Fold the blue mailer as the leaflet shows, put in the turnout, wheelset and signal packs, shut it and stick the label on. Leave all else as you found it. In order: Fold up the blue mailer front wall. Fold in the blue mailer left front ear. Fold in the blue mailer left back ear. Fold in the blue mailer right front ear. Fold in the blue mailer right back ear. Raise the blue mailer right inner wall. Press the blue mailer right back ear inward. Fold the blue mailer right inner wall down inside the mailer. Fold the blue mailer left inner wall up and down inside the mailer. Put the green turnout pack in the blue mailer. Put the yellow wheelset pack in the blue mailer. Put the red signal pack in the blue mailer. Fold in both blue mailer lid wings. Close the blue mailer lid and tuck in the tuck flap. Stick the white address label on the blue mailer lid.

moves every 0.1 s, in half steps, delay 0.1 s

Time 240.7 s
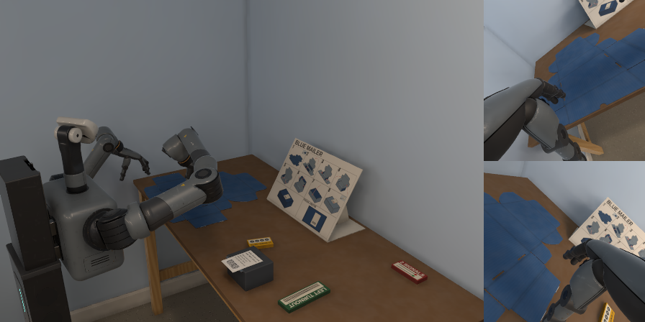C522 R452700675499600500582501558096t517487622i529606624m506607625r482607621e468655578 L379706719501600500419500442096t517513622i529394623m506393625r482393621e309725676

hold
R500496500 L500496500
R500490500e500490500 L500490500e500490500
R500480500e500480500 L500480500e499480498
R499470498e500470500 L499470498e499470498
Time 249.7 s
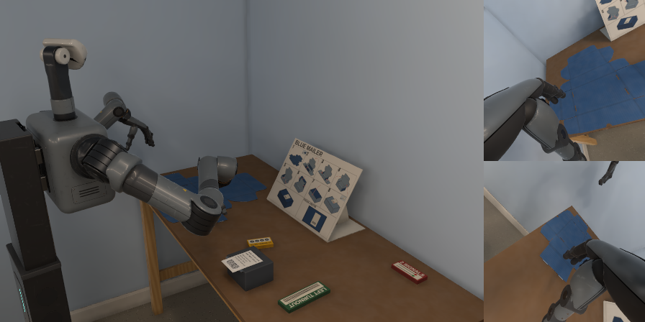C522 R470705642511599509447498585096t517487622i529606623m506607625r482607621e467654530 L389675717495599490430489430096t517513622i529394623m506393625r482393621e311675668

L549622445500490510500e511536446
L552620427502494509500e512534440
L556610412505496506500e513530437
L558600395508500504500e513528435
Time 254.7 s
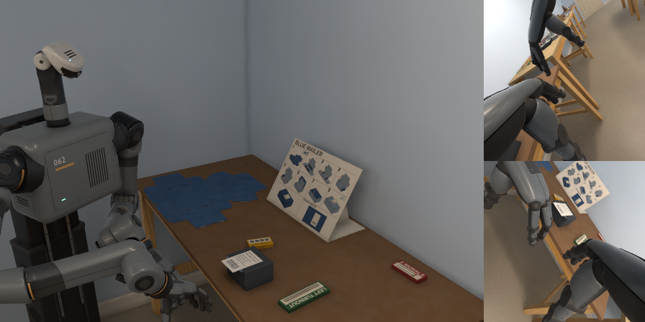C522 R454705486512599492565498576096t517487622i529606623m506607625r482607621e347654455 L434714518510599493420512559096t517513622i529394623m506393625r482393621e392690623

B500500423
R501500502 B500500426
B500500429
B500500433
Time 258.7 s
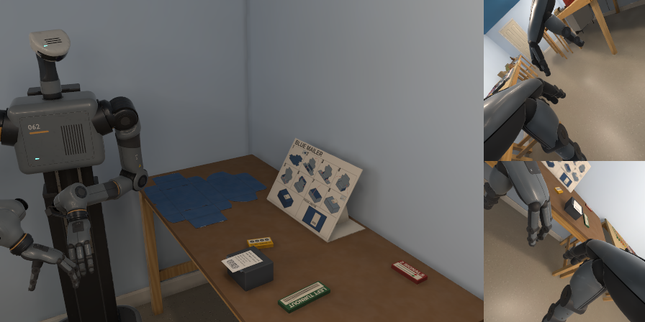C522 R361705527505599487597498525096t517487622i529606623m506607625r482607621e256654563 L364714565504599488468513594096t517513622i529394623m506393625r482393621e389690674

hold
B500500500
B500500503
B500500508
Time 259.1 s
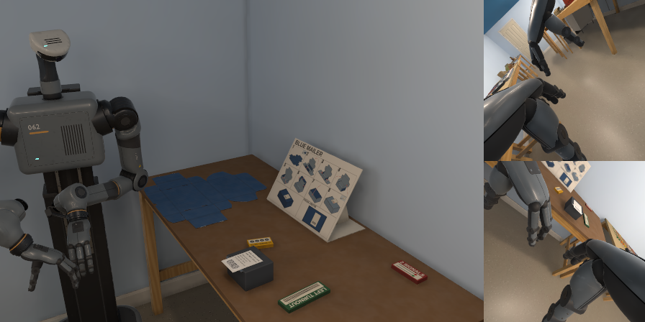C522 R361704527505599487597498525096t517487622i529606623m506607625r482607621e256654563 L364714565504599488469513594096t517513622i529394623m506393625r482393621e389690674

B500500516
B500500523
B500500529
R503500500 B500500535
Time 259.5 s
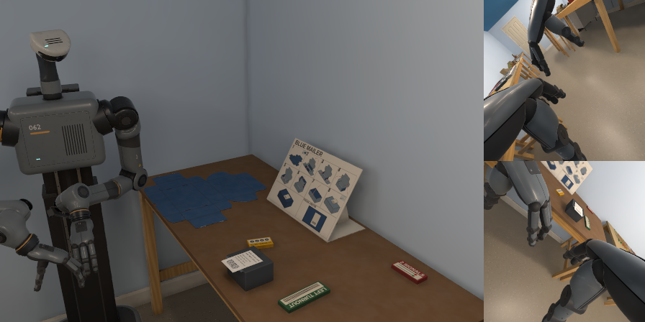C522 R366705528506599487596498529096t517487622i529606623m506607625r482607621e260654560 L367714566505599488465512593096t517513622i529394623m506393625r482393621e388690676

L503500500 B500500541
B500500546
B500500551
B500500556
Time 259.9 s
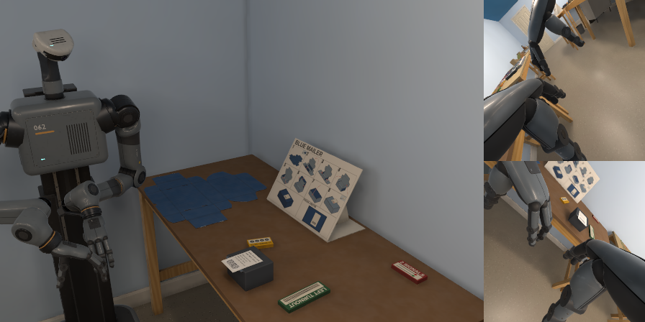C522 R381705533507599488592498540096t517487622i529606623m506607625r482607621e272654552 L378714571506599489454512588096t517513622i529394623m506393625r482393621e385690683

B500500561
R501500502 B500500565
B500500569
B500500574
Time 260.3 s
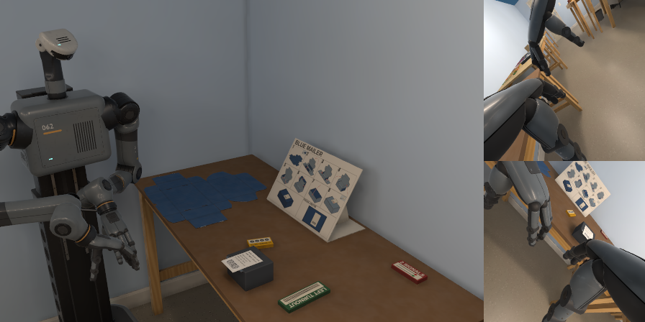C522 R402705544509599489583498556096t517487622i529606623m506607625r482607621e291654543 L392714581508599490439512578096t517513622i529394623m506393625r482393621e379690692

B500500577
B500500580
B500500582
B500500584
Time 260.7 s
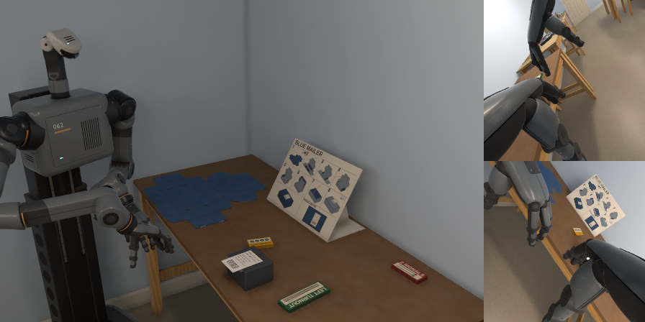C522 R426705563511599492568498573096t517487622i529606623m506607625r482607621e317654537 L407714596510599492423512563096t517513622i529394623m506393625r482393621e370690702

B500500586
B500500587
L500500503 B500500587
B500500586
